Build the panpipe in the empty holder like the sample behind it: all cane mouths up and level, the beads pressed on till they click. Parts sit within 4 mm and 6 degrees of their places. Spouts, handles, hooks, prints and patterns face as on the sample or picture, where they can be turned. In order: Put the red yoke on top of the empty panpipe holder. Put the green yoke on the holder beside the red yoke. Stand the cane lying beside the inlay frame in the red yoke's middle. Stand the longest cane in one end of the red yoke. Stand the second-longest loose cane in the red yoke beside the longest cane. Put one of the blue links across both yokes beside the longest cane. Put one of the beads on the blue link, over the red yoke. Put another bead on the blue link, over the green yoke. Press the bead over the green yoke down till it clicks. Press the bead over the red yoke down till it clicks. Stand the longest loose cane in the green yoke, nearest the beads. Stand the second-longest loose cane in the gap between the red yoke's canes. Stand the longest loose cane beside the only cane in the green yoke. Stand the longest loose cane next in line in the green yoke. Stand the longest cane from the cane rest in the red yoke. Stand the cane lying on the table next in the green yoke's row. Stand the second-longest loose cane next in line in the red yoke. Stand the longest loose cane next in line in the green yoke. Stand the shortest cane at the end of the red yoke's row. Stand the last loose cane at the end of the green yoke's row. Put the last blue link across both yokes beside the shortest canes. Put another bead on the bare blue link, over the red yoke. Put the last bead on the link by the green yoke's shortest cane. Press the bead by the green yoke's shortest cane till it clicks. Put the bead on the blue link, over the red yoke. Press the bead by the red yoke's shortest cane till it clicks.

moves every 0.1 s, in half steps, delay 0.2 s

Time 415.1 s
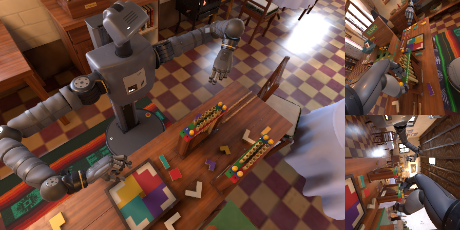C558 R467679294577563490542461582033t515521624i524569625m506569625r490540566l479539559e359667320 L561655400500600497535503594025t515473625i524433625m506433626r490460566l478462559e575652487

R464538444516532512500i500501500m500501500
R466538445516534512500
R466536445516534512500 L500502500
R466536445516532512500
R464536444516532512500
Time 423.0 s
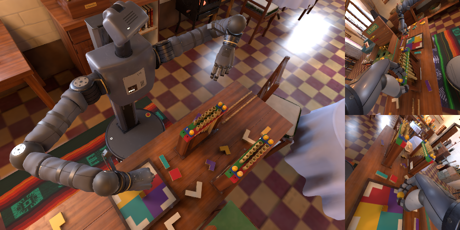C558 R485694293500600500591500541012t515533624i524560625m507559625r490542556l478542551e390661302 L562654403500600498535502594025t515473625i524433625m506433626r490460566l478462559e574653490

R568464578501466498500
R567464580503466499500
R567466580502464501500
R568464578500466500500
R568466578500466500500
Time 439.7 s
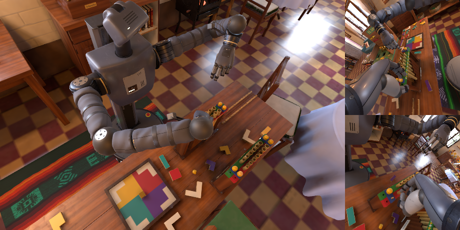C558 R536671339500600500535500594010t519534611i515574629m506543575r490541566l478539560e457647311 L562654403500600498535502594025t515473624i524433625m506433626r490460566l478462559e574653490

Rt499490497i500507498
hold
Ri500503499
Rt500499500
hold
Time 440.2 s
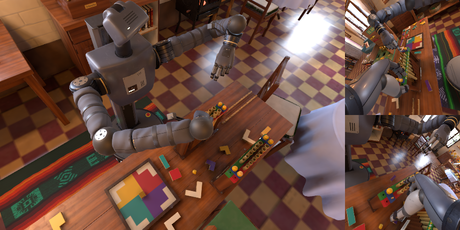C558 R536671339500600500535500594070t515489623i515604624m506543575r490541566l479539560e457647311 L562654403500600498535502594025t515473624i524433625m506433626r490460566l478462559e574653490

R501502498t500504501i500496501
R502500490498500495500t500509503m500500499r500500499l500500499
R507500479496500489500t500508501l501500500
R512504464491502481500t500513500i500491500
R516514450488502473500i500486501
R517534444487502467500t500510499i500487500m500500501
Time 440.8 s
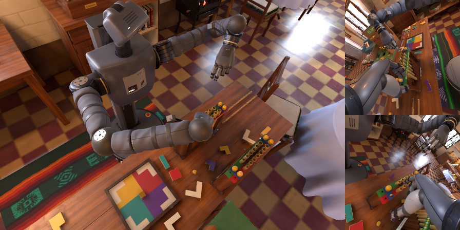C558 R538670336505600498535500594061t515497625i515601625m506543574r490541566l479539559e456647311 L562654403500600498535502594025t515473624i524433625m506433626r490460566l478462559e574653490

R517552444488502464500t500513500i500488500
R517568449486504463500t500515500i500489500
R516576452486504463500t500513500i500488500
R511580461486502465500t500501500i500498500
R508584468487502467500t500504499i500494499m500500498r500500499l500500499
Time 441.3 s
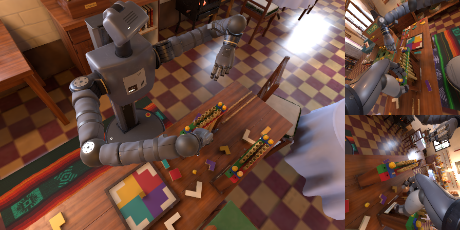C558 R543682322535592485538501593029t515517624i515579625m506543575r490541566l479539560e446655304 L562654403500600498535502594025t515473624i524433625m506433626r490460566l478462559e574653490

R506594477489502471500t500501500i500495500m500500499r500500501l500499500
R505604485491502476500t500503500r500500501
R502610490493502481500i500499500m500500501
R501612494493500486500t500507499i500494499m500500499r500500498l500501498
R500608496495500487500t500501500i500498500m500500501r500500499l500501500
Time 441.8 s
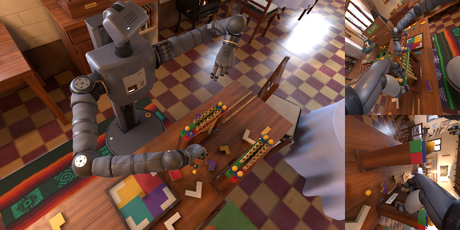C558 R546706314557578475540500592021t515521624i515572625m506543573r490540566l479538560e434672300 L562654403500600498535502594025t515473624i524433625m506433626r490460566l478462559e574653490

R499596497496500489500t500504499i500494499m500500499r500500499l500500499
R498570499497502492500t500498501i500502501m500500501r500500501l500500501
R498542499t500498501
R500520500499500497500
Ri499501500
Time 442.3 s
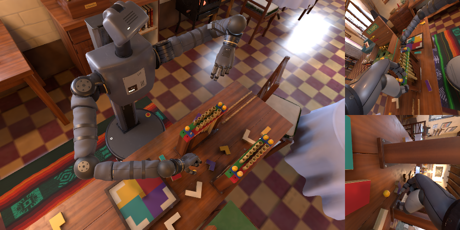C558 R546729313564571472541500591017t515524624i516569625m506543573r490540566l478539559e430688301 L562654403500600498535502594025t515473624i524433625m506433626r490460566l478462559e574653490

Rl501500500
hold
R500502500500498500500
R500504500500494500500
R499510497500488500500
R499522497499480502500
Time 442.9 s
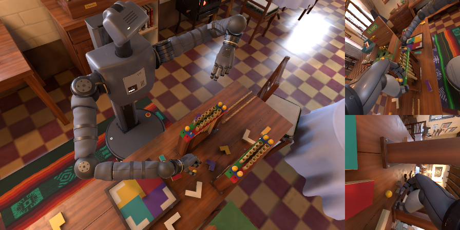C558 R547730313565571472540500592020t515522625i515571626m506543574r490540566l479539559e429689302 L562654403500600498535502594025t515473624i524433625m506433626r490460566l478462559e574653490

R500532496500476500500t500506500i500493500
R501540498500480500500
R501542498500490500500t500506500i500493500
R500532500t500505500i501493500
R498520499t500505500i501493500
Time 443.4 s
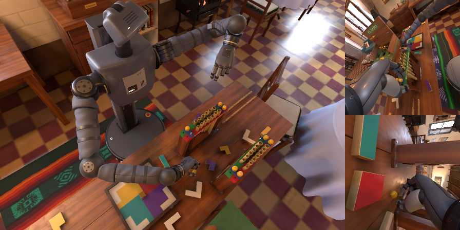C558 R547736313568571483524500597013t515527625i515566626m506543574r490540566l479539559e432695304 L562654403500600498535502594025t515473624i524433625m506433626r490460566l478462559e574653490

R500508500500500500500t500505500i501493500
Rt501503499i501494498
Rt501508497i501491496m500500498r500500498l500500498
Rt502513496i502488495m500500497r500500497
Rm500500497r500500497l501500497
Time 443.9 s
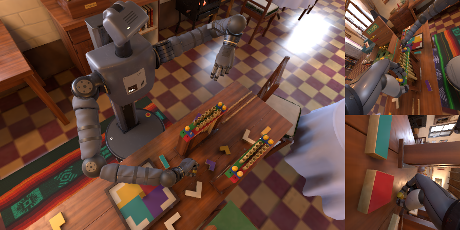C558 R547741313569571484523500597007t515530625i516560627m506543574r490540566l479539559e433697305 L562654403500600498535502594025t515473624i524433625m506433626r490460566l478462559e574653490

Rt501509498i501493498m500500497r500500497
R500500500t501505499i500496499m500500497r500500497l501501498
R500494500m500500497r500500497l500500498
R500484500m500500497r500501498l500501498
R498470499502500501500
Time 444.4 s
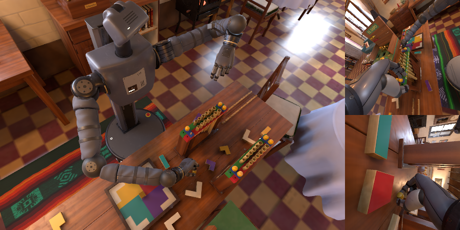C558 R547741313569571484523500597006t515531625i516560626m506543570r490540562l479540556e433697305 L562654403500600498535502594025t515473624i524433625m506433626r490460566l478462559e574653490

R498460499503502504500
R500450500507506510500
R501446503512510517500
R502444505517512521500
R502446505519516525500
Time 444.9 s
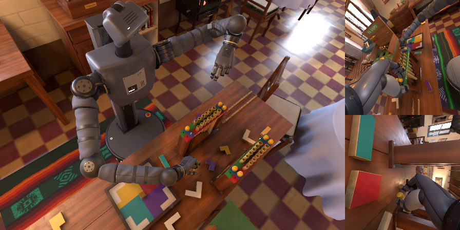C558 R546732313566573484525499597006t515530625i515560626m506544567r490541560l479541554e433692303 L562654403500600498535502594025t515473624i524433625m506433626r490460566l478462559e574653490

R501446507520516527500
R500446509522516528500
R498446510523518526500
R497448512521518525500
R498448514520516527500
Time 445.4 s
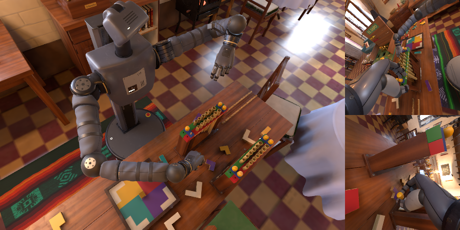C558 R546717315546588491539489591006t515530625i515560626m506544567r490541560l479541554e439680302 L562654403500600498535502594025t515473624i524433625m506433626r490460566l478462559e574653490

R498448514520516527500
R497448516520516527500
R494448517520516527500
R493448519521516525500
R493450519523518526500
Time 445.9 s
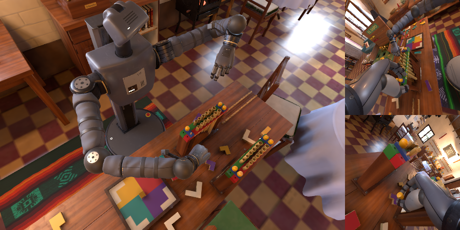C558 R544703319523597504557483581006t515530625i515560626m506544567r490541560l479541554e445670303 L562654403500600498535502594025t515473624i524433625m506433626r490460566l478462559e574653490

R493450521522518528500
R494450522520516527500
R494452523520516527500
R491456524520516527500
R489462524521516525500
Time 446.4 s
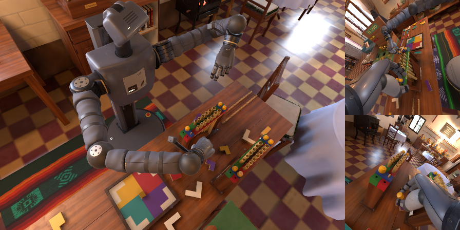C558 R542689325501597522572484567006t515530625i515560626m506544567r490541560l479541554e450661305 L562654403500600498535502594025t515473624i524433625m506433626r490460566l478462559e574653490

R488470525523516526500
R489480528522518528500
R489490528520516527500
R490498526519514525500
R489502524517514521500
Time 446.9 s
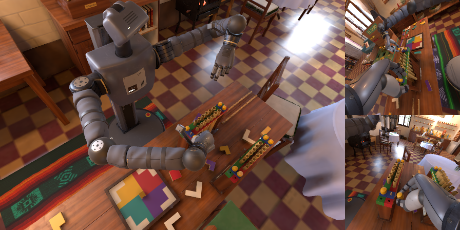C558 R538679333482589543585492552006t515530625i515560626m506544567r490541560l479541554e452656307 L562654403500600498535502594025t515473625i524433625m506433626r490460566l478462559e574653490

R492502518513510515500
R495502511507506508500
R497502505503502504500
hold
hold
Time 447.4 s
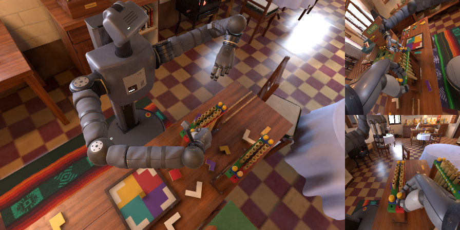C558 R536678339474578556590500543006t515530625i515560626m506544567r490541560l479541554e451657306 L562654403500600498535502594025t515473625i524433625m506433626r490460566l478462559e574653490

R500500500500500500500
R500496500
R500490500
R498482499
R498476499
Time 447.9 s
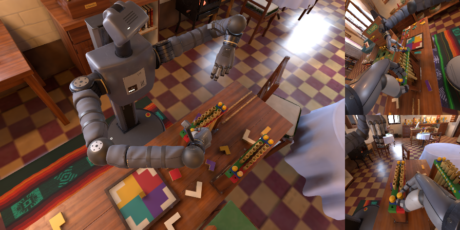C558 R536677339473578557591500542006t515530625i515560626m506544567r490541560l479541554e451657306 L562654403500600498535502594025t515473624i524433625m506433626r490460566l478462559e574653490

R500478500
R500484500
R500494500
hold
hold
